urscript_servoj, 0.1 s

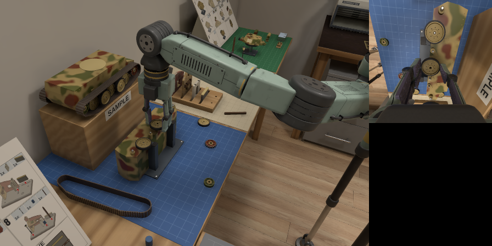R joints -54 105 86 69 -103 -99 -101, 809 188 143, 0 0 -100, 99 -10 0, 43. Torso joints 618. Base. Camera 589 814 667, 17 -76 -63, -97 -25 4
servoj([-0.9375, 1.8296, 1.5091, 1.2089, -1.7966, -1.7201, -1.7657])
rq_move(163)
set_torso([0.618])
set_base([0.000, 0.000, 0.0000])

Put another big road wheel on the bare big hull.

servoj([-0.9334, 1.8237, 1.5127, 1.2106, -1.7861, -1.7093, -1.7690])
rq_move(183)
